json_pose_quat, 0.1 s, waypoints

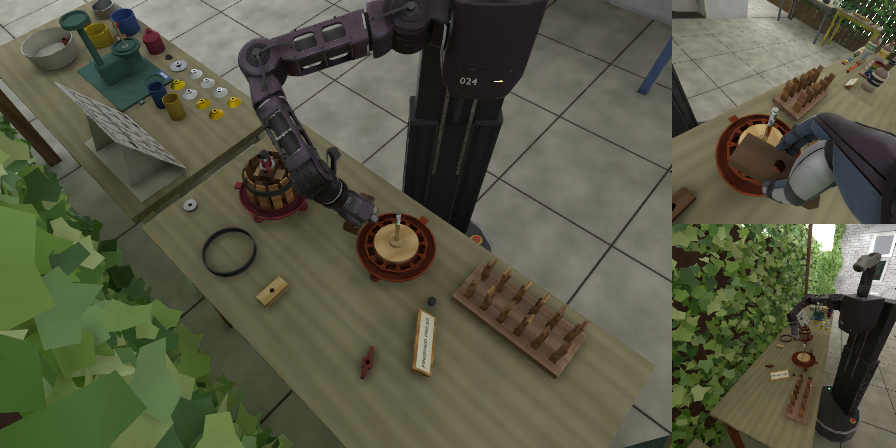R 328 -257 229, -37 -4 -93, 35 92 -18, 31, tips 13 17 105, 20 60 106, 6 60 105, -8 35 48, -18 35 43. Base. Camera 916 -205 1082, -54 -10 -83, -9 99 -7
{"arm": {"position": [0.328, -0.257, 0.229], "rotation": [0.178, -0.191, -0.964, 0.056], "gripper": 0.031, "thumb": [0.013, 0.017, 0.105], "index": [0.020, 0.060, 0.106], "middle": [0.006, 0.060, 0.105], "ring": [-0.008, 0.035, 0.048], "little": [-0.018, 0.035, 0.043]}, "base": [0.000, 0.000, 0.000]}

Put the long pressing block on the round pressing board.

{"arm": {"position": [0.327, -0.239, 0.241], "rotation": [0.173, -0.090, -0.978, 0.073], "gripper": 0.017, "thumb": [0.015, 0.035, 0.101], "index": [0.019, 0.051, 0.103], "middle": [0.005, 0.051, 0.102], "ring": [-0.008, 0.034, 0.049], "little": [-0.018, 0.034, 0.044]}}
